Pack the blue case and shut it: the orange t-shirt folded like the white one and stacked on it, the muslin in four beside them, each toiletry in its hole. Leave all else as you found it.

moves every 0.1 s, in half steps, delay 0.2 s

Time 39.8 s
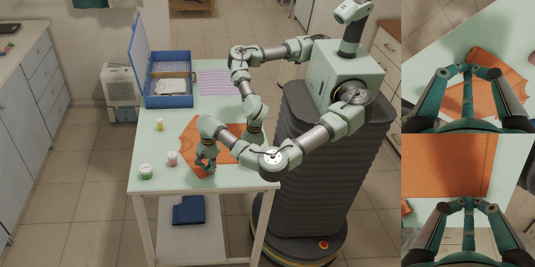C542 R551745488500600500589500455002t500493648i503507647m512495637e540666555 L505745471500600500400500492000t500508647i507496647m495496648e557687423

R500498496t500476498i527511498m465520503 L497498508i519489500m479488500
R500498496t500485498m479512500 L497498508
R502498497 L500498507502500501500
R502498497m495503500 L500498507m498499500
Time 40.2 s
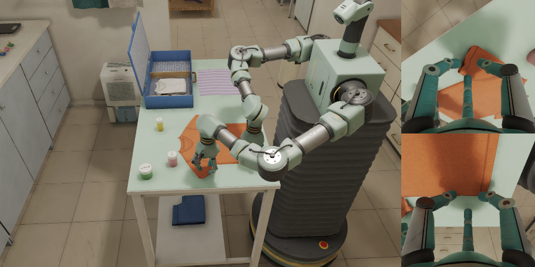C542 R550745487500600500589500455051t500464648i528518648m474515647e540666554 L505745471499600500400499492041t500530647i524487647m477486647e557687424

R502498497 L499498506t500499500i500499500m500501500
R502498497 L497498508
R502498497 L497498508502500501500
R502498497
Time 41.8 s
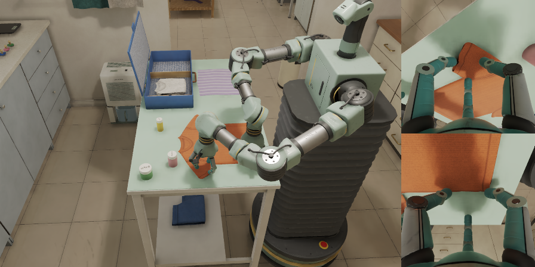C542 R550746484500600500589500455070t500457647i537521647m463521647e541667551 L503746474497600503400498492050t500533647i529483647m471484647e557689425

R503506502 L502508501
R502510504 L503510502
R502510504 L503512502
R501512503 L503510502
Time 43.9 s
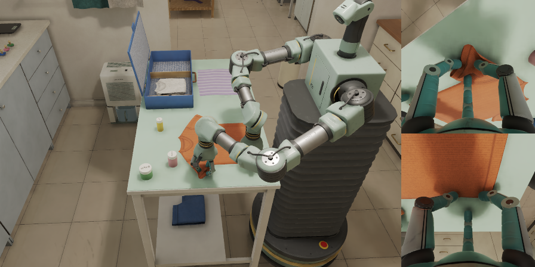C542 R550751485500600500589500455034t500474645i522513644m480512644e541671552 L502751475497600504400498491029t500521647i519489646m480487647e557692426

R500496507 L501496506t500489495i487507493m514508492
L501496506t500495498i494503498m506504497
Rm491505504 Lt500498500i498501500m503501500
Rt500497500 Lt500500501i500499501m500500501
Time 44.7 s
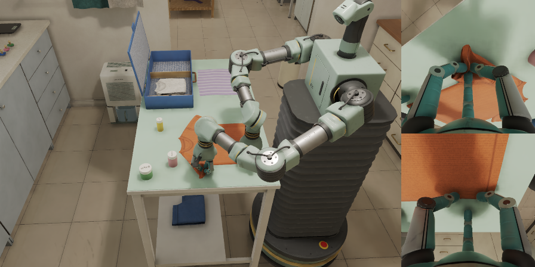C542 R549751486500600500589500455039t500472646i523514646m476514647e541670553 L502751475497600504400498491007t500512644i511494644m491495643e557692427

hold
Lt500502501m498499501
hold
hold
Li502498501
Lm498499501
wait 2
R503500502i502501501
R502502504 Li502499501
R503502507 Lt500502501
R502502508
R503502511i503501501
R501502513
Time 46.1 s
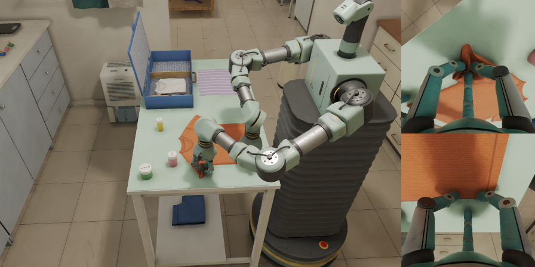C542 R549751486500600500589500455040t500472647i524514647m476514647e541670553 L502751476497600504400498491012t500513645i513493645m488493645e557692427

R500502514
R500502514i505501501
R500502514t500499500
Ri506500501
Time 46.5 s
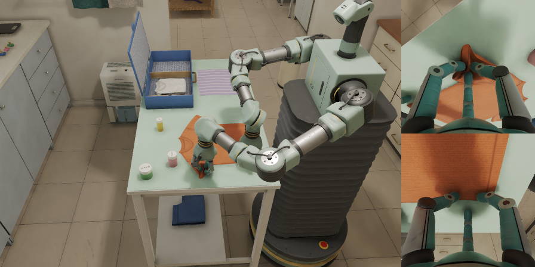C542 R549751487500600499589500455039t500473646i522515646m476514647e541670554 L502751475497600504400498491012t500513645i513493645m488493645e557692427

Rt500498500
R501500506i507499501
Rt500498501
Rt500498501i507499501
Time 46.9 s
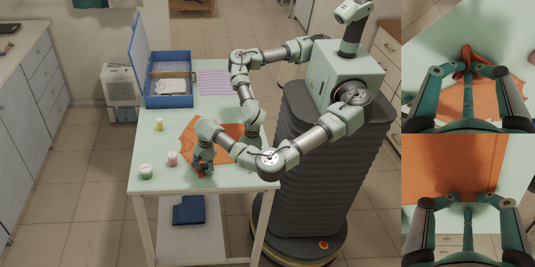C542 R549751488500600499589500455039t500473646i522515646m476514647e540670555 L502751475497600504400498491012t500513645i513493645m488493645e557692427

hold
Rt500498501
hold
Ri504500502
R501498503
R501496503t500497501
R501496503
R501494503i503500501
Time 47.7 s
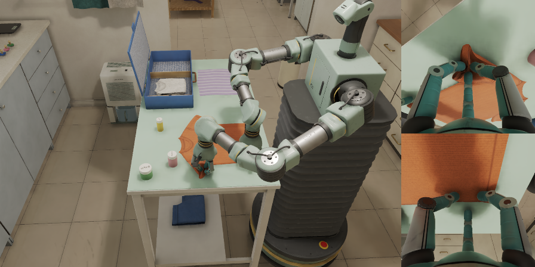C542 R549751488500600500589500455041t500472647i525514647m476514647e540670555 L502751475497600504400498491012t500513645i513493645m488493645e557692427

R501496506t500499500
R501496510i501500500
R501498510t500501500
R500498512t500502500i499500500
R501498510i498500500
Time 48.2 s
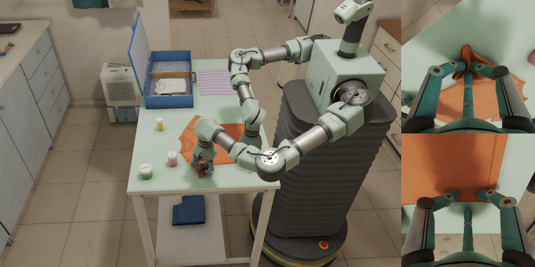C542 R549750489500600500589500455043t500470647i527514648m476514647e540670555 L502751475497600504400498491012t500513645i513493645m488493645e557692427

R503498511i497500499
hold
hold
hold
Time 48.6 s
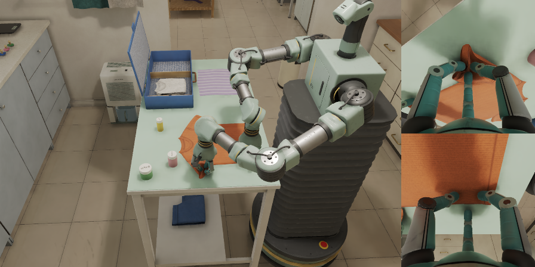C542 R549751490500600500589500455041t500472647i525514647m476514647e540670556 L502751476497600504400498491013t500513645i513493645m488493645e557692427

R501496503
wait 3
R505494503502500501500t500495500i504503500m496503500
R506492506504500500500t500491500i508505500m492505500
R509490508i507504500
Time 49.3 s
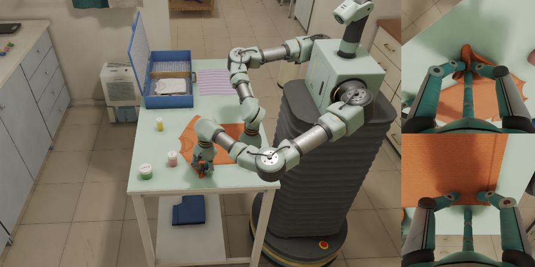C542 R549750490500600500589500455040t500472647i524514647m476514647e540670557 L502751475497600504400498491013t500513645i513493645m488493645e557692427

R509490508507500500500
R511490509
R511494509506500501500
R513498510506500501500
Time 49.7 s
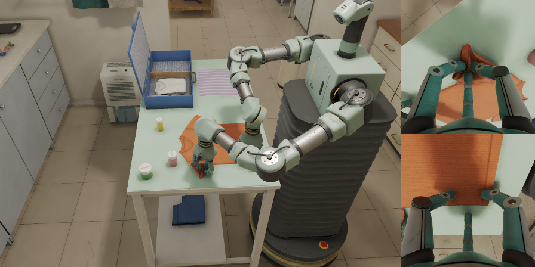C542 R550749491500600503589501455057t500463647i531518647m468518647e540668556 L502751476497600504400498491013t500513645i513493645m488493645e557692427

R513502510506500501500
R513504510
R509506508503500499500
R506506506
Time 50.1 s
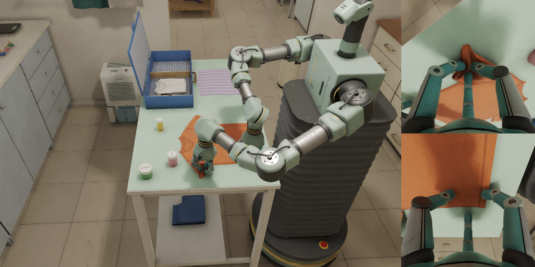C542 R551749493499600506589503455058t500463647i532518647m468519647e540667555 L502751475497600504400498491013t500513645i513493645m487493645e557692427

R502506504
R503506502
R502506501
hold
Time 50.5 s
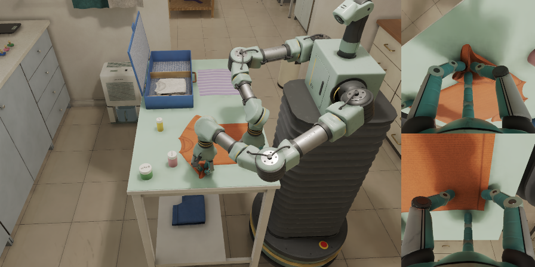C542 R552751493500600507589503455058t500463647i532518647m468519647e540668554 L502751475497600504400498491013t500513645i513493645m487493645e557692427

hold
R502502504502500501500
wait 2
R501504506t500506500i496498500m503499501
Rt500513500i490494500m510495501
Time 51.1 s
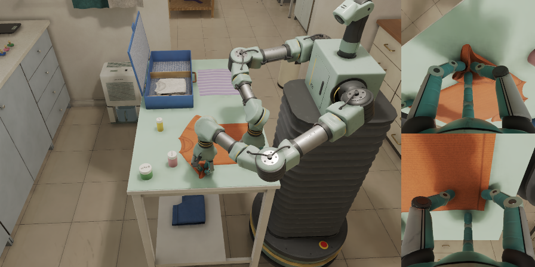C542 R552751493499600507589504455057t500463647i532518647m469518646e540668554 L502751475497600504400498491013t500513646i513493645m487493645e557692427

R502504508t500512499i490494500
Rt500507499i495497500m511494500
R501506513t500503500i495497500m507496499
hold
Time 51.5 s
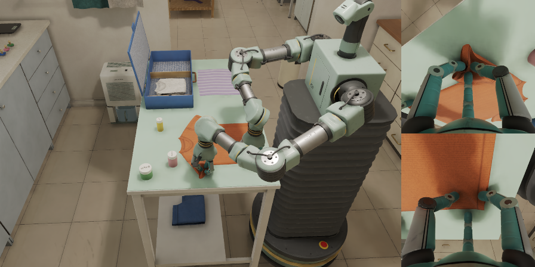C542 R552751493499600506589503455043t500474647i524514647m470517648e540668554 L502751475497600504400498491013t500514646i513493645m487493645e557692427

R501506513m507496499
hold
R501506510
R501506510
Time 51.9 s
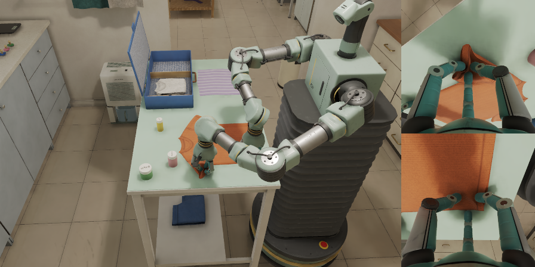C542 R552751494499600506589503455036t500477647i520512647m473516647e540668555 L502751475497600504400498491013t500514646i513493645m487493645e557692427

hold
R501506510
Rt500504499i496498499m505497498
Rt500507497i492495496m510494496
Rt500508497i491495496m511493496
Rt500504499i495497498m508495498
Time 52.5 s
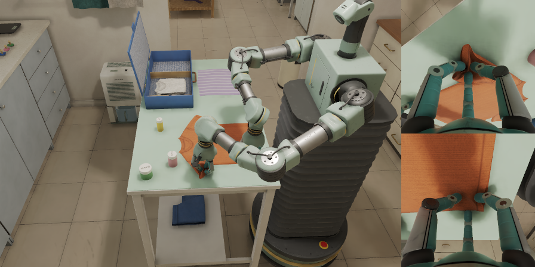C542 R552751494499600506589503455034t500478647i519511647m474515647e540668556 L502751475497600504400498491013t500514646i513493645m487493645e557692427

Rt500500501i499500500m505497499
Ri502501502m503498500
hold
Rt500499500i502501501m502499500
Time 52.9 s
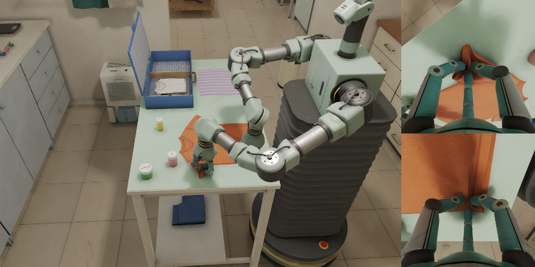C542 R552751494499600507589504455022t500484645i513507644m478513646e540669556 L502751475497600504400498491013t500514646i513493645m487493645e557692427

Ri502501501
Rt500499501m502499500
Rt500499501
hold
Rm501499500
Rt500502499i498499499m505497499 Lt500498499i498501499m503501499
Rt500505498i494496497m509494497 Lt500495498i494503497m507503497
Rt500506498i493496497m510494497 Lt500494498i493504497m508504497
R500502507t500504498 Lm506503497
Rt500503499m510494497
R501502510i498499499 Lt500496498i495502498m505503497
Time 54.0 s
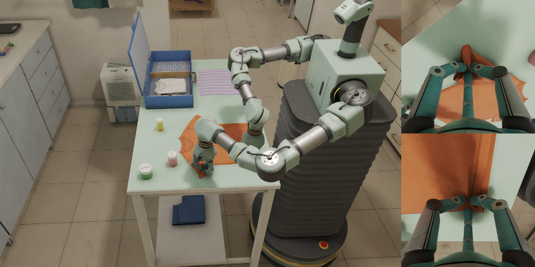C542 R552751494499600507589504455017t500487644i510506643m479512646e540668555 L502751475497600504400498491005t500510644i510495643m491495644e557692427

hold
Ri498499499m510494496
R501502510t500502499
hold
hold
R501502510t500501500
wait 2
Ri498498499
hold
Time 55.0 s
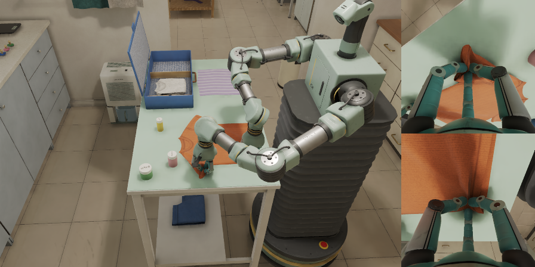C542 R552751495499600506589504455013t500489644i507505643m480512646e540668556 L502751475497600504400498491004t500510644i509495644m491495644e557692427

hold
Rt500502499
hold
hold
hold
hold
hold
R502500508
hold
R500498507
hold
hold
Rm510493496
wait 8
L503496502
R502498508
R502496508 L503494502
hold
R500494507m511493496 L501492503
hold
R501494506 L501492503
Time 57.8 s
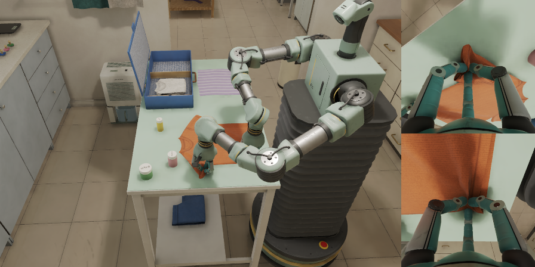C542 R552751495499600507589504455013t500489644i507505643m480512646e540668556 L502751475497600504400498491004t500510644i509495644m491495644e557692427

R501494506 L503492502
L503492502
R501492506i497498499 L503492502
Rt500503499
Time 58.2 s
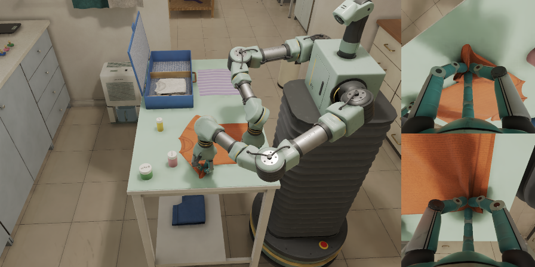C542 R552750495499600507589504455008t500490644i507505643m485509645e540668556 L502750475497600504400498491004t500510644i509495644m491495644e556692427

L502492501
R503494502 L502492501
R502492504t500503499i496497498m502499499 L503490502
R502488504 L502488504
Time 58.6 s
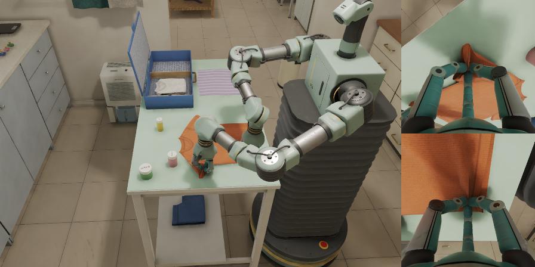C542 R552750495499600507589504455004t500490644i507505643m490506643e540667556 L502750475497600504400498491004t500510644i509495644m491495644e556691427

R502486504 L502484504
R502484501 L502482504
R502484501t500503499 L502480504
R502482501i496496498 L502478504
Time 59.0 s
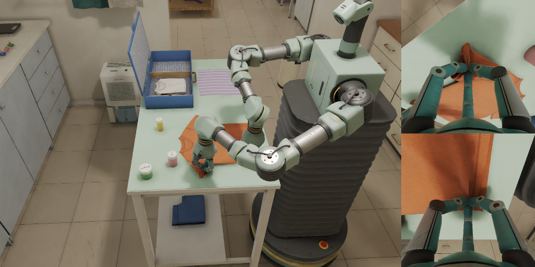C542 R552749495499600507589504455004t500490644i507505644m490505643e540666556 L502748475497600504400498491004t500510644i509495644m491495644e556690427

R502482504 L502478504m505503498
R502486504t500504499m502499500 L502482504
Li495502498
Ri495495497 Lt500497499
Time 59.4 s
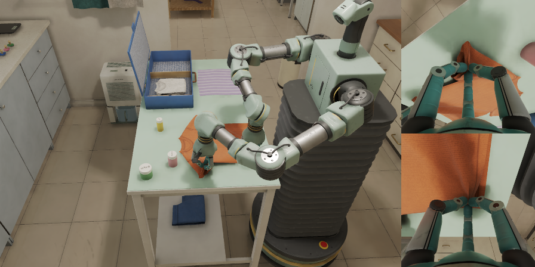C542 R552746495499600507589504455003t500490645i507506644m491505642e540665556 L502746476497600504400498491003t500509644i510495644m492496644e556689426

Rt500504498m502499499 Li494503497
Rt500505498i494494497
Rm502499499 Lt500497499m505502498
R501498503
R501502503m502499499
R502506504 Li493503497
R503510502 Lt500497499
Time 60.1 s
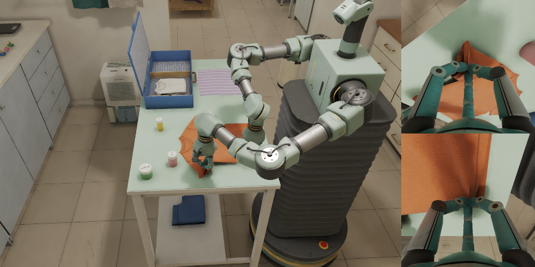C542 R552746495499600507589504455002t500491645i506506645m492504642e540664556 L502745476497600504400498491002t500508644i510495645m493497644e556688426

R503510502i494494496
R502510501m502499500
Lt500496498i492503496m505502497
R503504502
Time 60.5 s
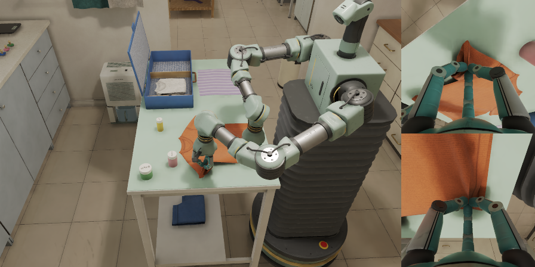C542 R552748495499600507589504455001t500491645i506506645m493504642e540666556 L502745476497600504400498491002t500508645i510495645m493497644e556688426

R503500502t500506497
Rm502500499
hold
hold
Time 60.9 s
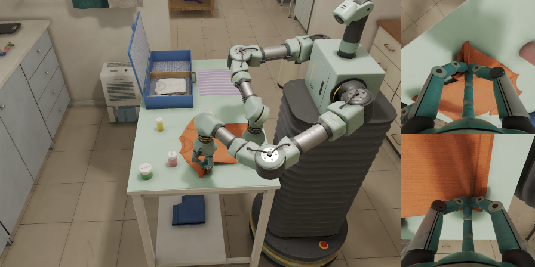C542 R552749495499600507589504455001t500491645i506506645m493503643e540666556 L502745476497600504400498491001t500508644i510495645m493498644e556688426

Rt500503498i496495497m500501500
Rt500494500i505500500m493505502
Rt500484501i515506501m485509503
Rt500481502i518509502m483510504
Rt500486501
Ri508504501
hold
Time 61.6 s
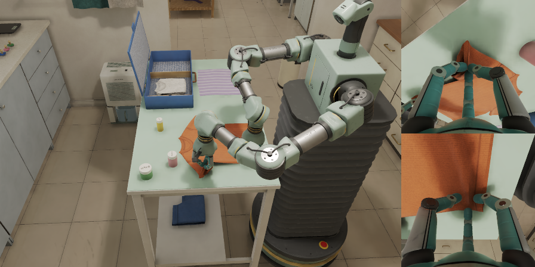C542 R552749495499600507589504455033t500475647i520512646m479512646e540666556 L502745476497600504400498491001t500508644i510495645m493498644e556688426

hold
hold
R502496504
hold
R501494503
R502494501
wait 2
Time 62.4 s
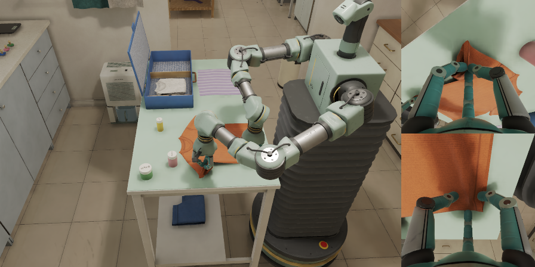C542 R552749495499600507589504455042t500471647i525514647m475514647e540666556 L502745476497600504400498491001t500508644i510495645m493498644e556688426

hold
R502496501
R503496499498500499500
R504496493
R506496487496500500500
R507496478
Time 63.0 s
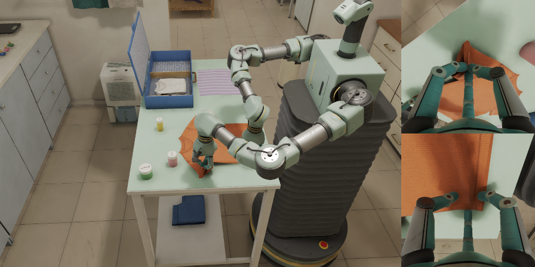C542 R552748495499600507589504455042t500471647i525514647m475514647e540666556 L502745476497600504400498491001t500508644i510495645m493498644e556688426

R507496474494500501500
R508496472496500500500
R507496474496500500500
R507496478496500500500
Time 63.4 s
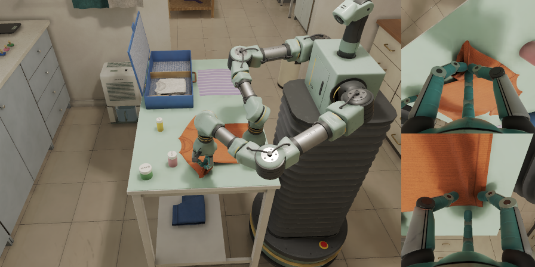C542 R553748492500600505589503455042t500471647i525514647m475514647e540667554 L502745476497600504400498491001t500508644i510495645m493498644e556688426

hold
R503498495497500501500
R503502499497500501500
R502506501
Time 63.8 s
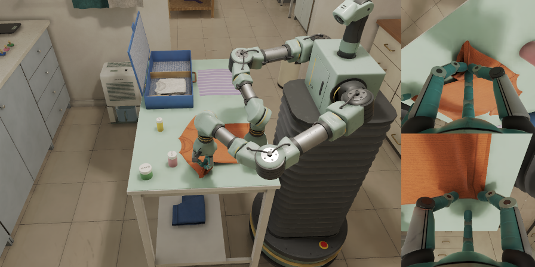C542 R553748488500600503589501455042t500471647i525514647m475514647e541667552 L502745476497600504400498491001t500508644i510495645m493498644e556688426

R502508501
R502510501
R503510502
R503508502
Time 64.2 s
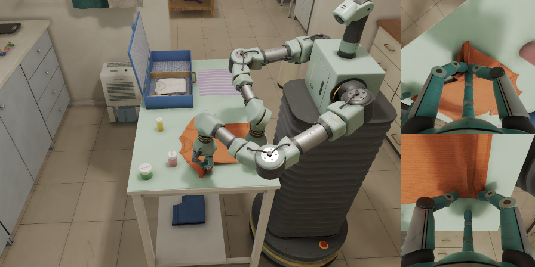C542 R553749487500600502589501455042t500471647i525514647m475514647e541668552 L502745476497600504400498491001t500508644i510495645m493498644e556688426

hold
hold
hold
R502498504t500504500i496498500m504498500
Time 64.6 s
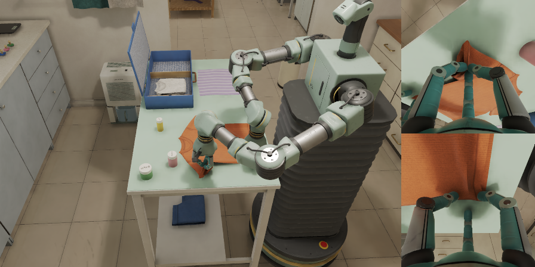C542 R553750487500600502589501455042t500471647i525514647m475514647e541670552 L502745476497600504400498491001t500508644i510495645m493498644e556688426

R501498506t500505500i495497500m505497500
Rt500505500i495497500
R501498506t500505500i495497500m505497500
R501498506t500505500i495497500m505497500
R501498506t500505500i495497500m505497500
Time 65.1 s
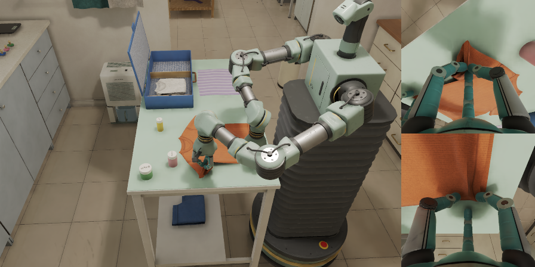C542 R553751487500600502589501455033t500476647i521512647m479512647e541670552 L502745476497600504400498491001t500508644i510495645m493498644e556688426

R501498506497500501500t500505500i495497500m505497500
R501498506t500505500i494497499m505497499
R501500506t500505500i494497499m505497499
R499500506t500505500i494497499m505497500
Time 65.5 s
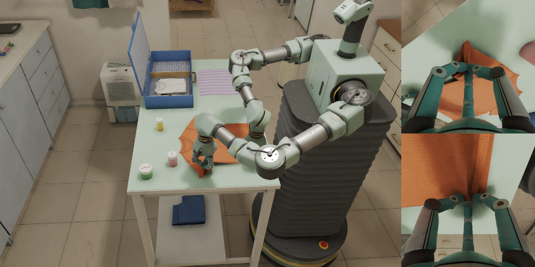C542 R553751488500600502589501455020t500482647i516509647m485509647e541670553 L502745476497600504400498491001t500508644i510495645m493498644e556688426

Rt500505500i495497500
R500498504t500505500i496497500m504498500
R500498504t500505500i495496500m505497500
R501500506t500505500i495497500m505497500
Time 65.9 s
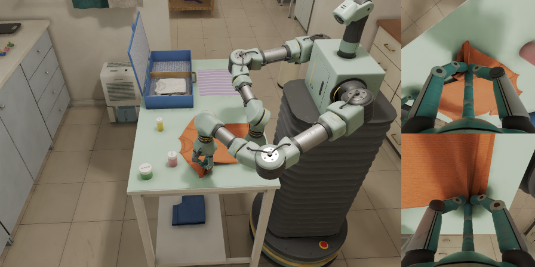C542 R553751489500600501589501455008t500488647i511507647m490506647e541670554 L502745476497600504400498491001t500508644i510495645m493498644e556688426

R500500507t500506500i496497499m505497500
Rt500507499i499498498m506497499
Rt500508499i499498498m506497499
Rt500506497i492494496m506496496
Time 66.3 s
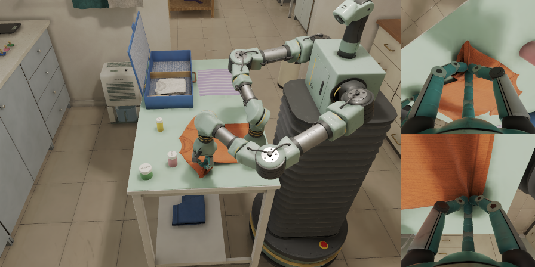C542 R553751489500600501589501455001t500492648i508506648m494503648e540670554 L502745476497600504400498491001t500508644i510495645m493498644e556688426

R502502504498500499500t500509495i487491494m510493493
Rt500511493i485489492m513491491
hold
hold
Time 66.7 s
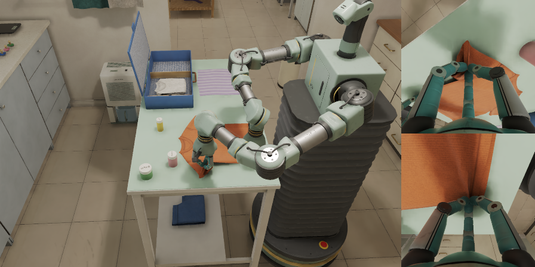C542 R553751489500600501589501455000t500494648i508507648m496504648e540670554 L502745476497600504400498491001t500508644i510495645m493498644e556688426

Ri486490492
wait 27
R501500503
R501498503
R502494504
R502492504
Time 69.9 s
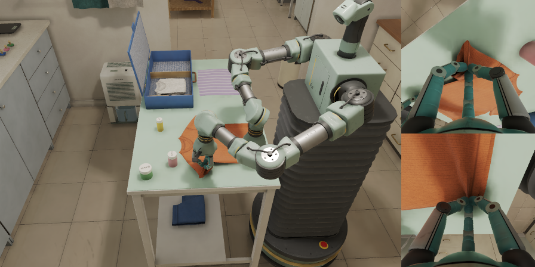C542 R553751489500600500589500455000t500494648i507505648m496504648e540670555 L502745476497600504400498491001t500508644i510495645m493498644e556688426

R502486504
R502484504
R502480504
R503480507
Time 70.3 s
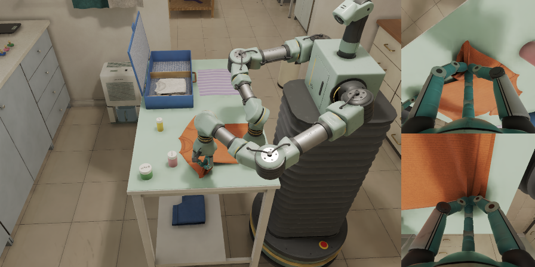C542 R553750490500600500589500455000t500494648i507503648m496504648e540670555 L502745476497600504400498491001t500508644i510495645m493498644e556688426

R503480507
R503480507
hold
R502490504t500505497i493497496m505496496
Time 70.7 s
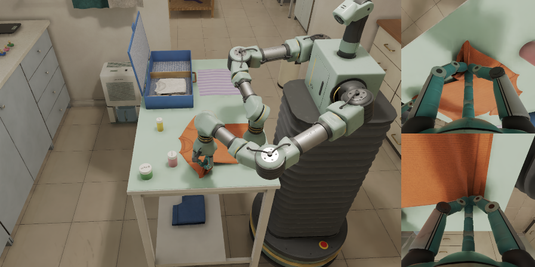C542 R553747490500600500589500455000t500494648i507503648m496504648e540668556 L502745476497600504400498491001t500508644i510495645m493498644e556688426

hold
Rt500505498i493497497m504496497
Rm505496497
hold
